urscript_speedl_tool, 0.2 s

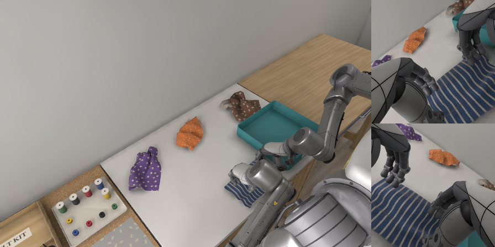R 283 919 665, -3 99 -11, -70 6 72, 40, tips 14 23 134, 25 79 136, 6 79 135, -11 79 131. L 185 918 589, 12 99 0, 53 -6 -84, 40, tips 14 -23 134, 25 -78 135, 6 -79 135, -11 -79 131. Base. Camera 1783, -4 70 71, 100 5 0

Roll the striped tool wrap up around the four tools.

speedl(in_tool([0.001, 0.020, 0.001, -0.03, -0.01, -0.05]), a=5) # right
rq_move(130) # right
set_thumb([-0.005, -0.034, 0.000]) # right
set_index([0.000, 0.035, 0.000]) # right
set_middle([0.000, 0.035, 0.000]) # right
set_ring([0.000, 0.035, 0.000]) # right
speedl(in_tool([-0.001, -0.016, 0.001, 0.00, 0.00, 0.00]), a=5) # left
rq_move(128) # left
set_thumb([-0.005, 0.030, 0.000]) # left
set_index([0.000, -0.032, 0.000]) # left
set_middle([0.000, -0.036, 0.000]) # left
set_ring([0.000, -0.040, 0.000]) # left
set_base([0.000, 0.000, 0.00])
